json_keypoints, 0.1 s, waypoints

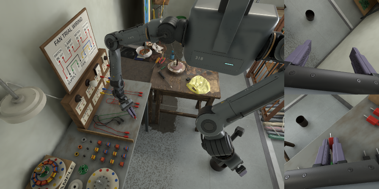R 209 -414 39, 27 64 -72, 92 -39 0, 12. L 457 153 387, -22 48 -85, 67 71 22, 94. Camera 771 -65 1040, -59 -28 -76, -39 92 -4
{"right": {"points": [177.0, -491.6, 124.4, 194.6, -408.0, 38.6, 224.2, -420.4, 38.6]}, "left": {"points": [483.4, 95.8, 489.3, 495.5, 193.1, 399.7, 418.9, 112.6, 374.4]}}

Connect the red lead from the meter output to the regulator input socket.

{"right": {"points": [158.5, -497.3, 157.0, 185.7, -423.5, 65.8, 202.7, -433.9, 64.6]}, "left": {"points": [483.8, 96.0, 489.2, 494.9, 193.4, 399.5, 419.1, 112.1, 374.3]}}
